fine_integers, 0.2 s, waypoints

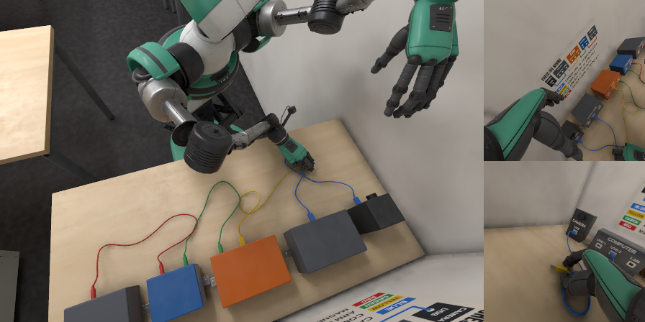R 535 46 746, 31 27 -91, 95 -14 28, 24, tips 19 56 117, 22 93 126, 4 98 125, -9 33 68, -20 34 62. L 595 -11 1220, 4 -7 -100, -61 79 -8, 96, tips 15 12 123, 21 -106 124, 4 -106 125, -13 -107 122, -28 -104 102. Base. Camera 581 -434 1516, -25 36 -90, 75 66 6
53541,4587,74638,22701,20568,6641,2444,1881,5642,11710,2158,9342,12566,449,9828,12521,-931,3295,6787,-1962,3384,6169,59457,-1129,121974,-10169,29520,-1240,9600,1505,1200,12308,2110,-10567,12423,400,-10621,12530,-1254,-10689,12154,-2815,-10437,10222,0,0,0

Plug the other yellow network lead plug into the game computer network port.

53583,4868,74793,22702,20576,6626,2486,1883,5652,11710,2154,9361,12564,455,9833,12521,-949,3286,6736,-1904,3400,6179,59472,-1116,121961,-10171,29521,-1238,9600,1505,1200,12308,2110,-10567,12423,400,-10620,12530,-1254,-10690,12154,-2815,-10437,10222,-2,0,1
